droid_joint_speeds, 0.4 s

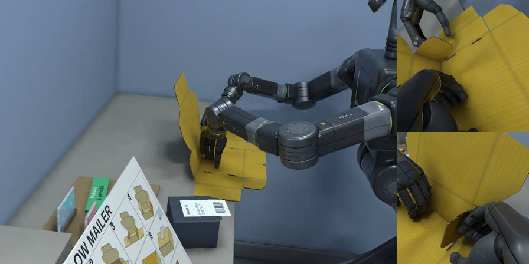R joints 40 43 -34 97 78 -59 13, 513 -151 869, -15 53 -83, 92 38 8, 30, tips 16 28 123, 20 72 124, 4 73 124, -12 74 121, -27 76 109. L joints 77 28 -82 82 94 -57 -35, 510 25 838, 0 3 -100, -14 99 3, 46, tips 15 -17 124, 21 -77 125, 4 -77 125, -12 -78 122, -28 -80 109. Torso joints 262. Base. Camera 514 1469 1502, 4 -93 -37, -99 -7 8

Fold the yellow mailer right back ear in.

[0.18, -0.21, -0.34, 0.41, -1.17, -0.32, 0.89, 1.00, 0.003, 0.032, -0.011, -0.001, -0.026, -0.005, 0.000, -0.024, -0.002, 0.000, -0.011, 0.000, 0.000, -0.012, 0.000, 0.00, 0.00, 0.00, 0.00, 0.00, 0.00, 0.00, 0.49, 0.000, 0.000, 0.000, 0.000, 0.000, 0.000, 0.000, 0.000, 0.000, 0.000, 0.000, 0.000, 0.000, 0.000, 0.000, 0.000, 0.000, 0.000, 0.000]
